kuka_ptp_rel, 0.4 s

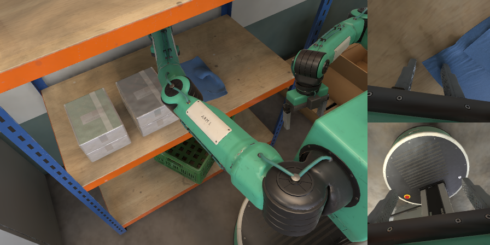R joints 75 28 -80 137 97 -98 122, 283 -69 688, -25 -1 -97, -20 -98 7, 110. L joints 78 6 -67 27 68 -86 -32, 829 160 613, 4 -5 -100, -78 -63 0, 43. Torso joints 351. Camera 5 480 1412, 54 -23 -81, -49 -87 -7

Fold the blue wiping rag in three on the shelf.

R: PTP_REL {A1 0.01, A2 0.00, A3 0.02, A4 -0.06, A5 0.04, A6 -0.01, A7 -0.04}
L: PTP_REL {A1 -0.13, A2 0.05, A3 -0.17, A4 0.71, A5 -0.29, A6 -0.31, A7 0.56}
L: GRIP(35.1)
